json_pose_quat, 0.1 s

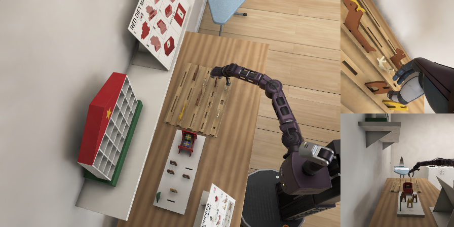R 395 -700 114, -9 -25 -96, 95 -32 0, 23, tips 13 22 104, 18 57 105, 3 57 105, -10 58 103, -23 59 92. Base. Camera 577 332 1794, 7 -42 -90, -100 1 -8
{"arm": {"position": [0.395, -0.700, 0.114], "rotation": [0.076, 0.807, 0.576, -0.109], "gripper": 0.023, "thumb": [0.013, 0.022, 0.104], "index": [0.018, 0.057, 0.105], "middle": [0.003, 0.057, 0.105], "ring": [-0.010, 0.058, 0.103], "little": [-0.023, 0.059, 0.092]}, "base": [0.000, 0.000, 0.000]}

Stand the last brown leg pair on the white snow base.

{"arm": {"position": [0.396, -0.699, 0.114], "thumb": [0.013, 0.021, 0.104], "middle": [0.003, 0.056, 0.105], "ring": [-0.010, 0.059, 0.103], "little": [-0.023, 0.060, 0.092]}}
